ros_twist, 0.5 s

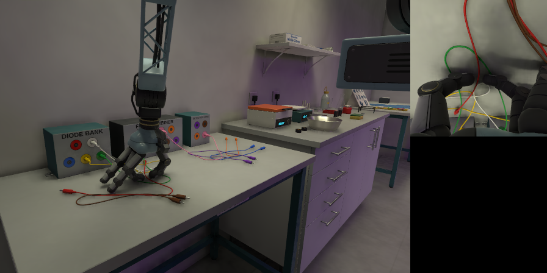R 693 250 4, 12 1 -99, 17 99 3, 15, tips 0 -20 157, 30 125 157, 0 18 160, -30 125 157. Camera 68 702 330, 62 -74 -24, -76 -65 2

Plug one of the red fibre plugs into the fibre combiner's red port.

twist: {linear: {x: 0.000, y: 0.000, z: -0.003}, angular: {x: 0.00, y: 0.00, z: 0.00}}
gripper: {position: 0.003}
thumb: {thumb_x: 0.000, thumb_y: 0.013, thumb_z: 0.001}
index: {index_x: 0.000, index_y: 0.000, index_z: 0.000}
middle: {middle_x: 0.000, middle_y: -0.017, middle_z: 0.002}
ring: {ring_x: 0.000, ring_y: 0.000, ring_z: 0.000}
